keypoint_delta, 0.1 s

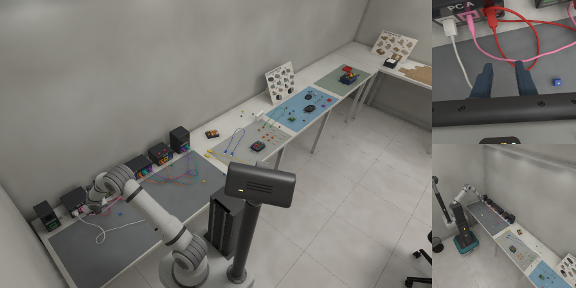R -591 1328 909, -26 90 34, 78 0 62, 32. Base. Camera 1419, 4 66 75, 100 -6 0

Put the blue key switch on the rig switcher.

R555503502500500502511500502 B500500500
